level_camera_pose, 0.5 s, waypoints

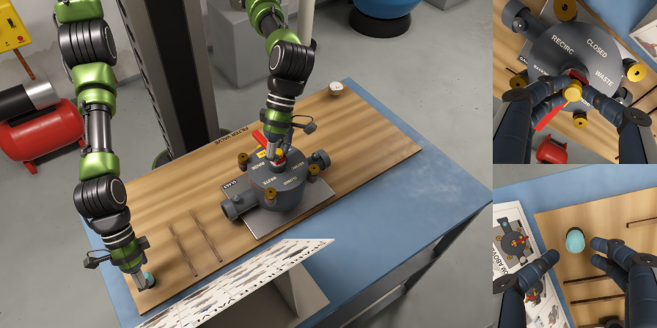R -280 816 324, 0 100 1, -42 -1 91, 36, tips 0 -27 145, 12 26 147, -12 26 146. L 46 708 578, 3 100 3, -44 4 -90, 12, tips 0 15 144, 12 -13 146, -12 -15 146. Base. Camera 903, -4 79 61, 100 5 0
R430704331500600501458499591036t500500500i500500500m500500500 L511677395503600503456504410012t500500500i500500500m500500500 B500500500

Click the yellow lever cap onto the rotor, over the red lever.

R430704331500600501458499591037 L511680395503600503456504410000t500479490i500518491m500521490
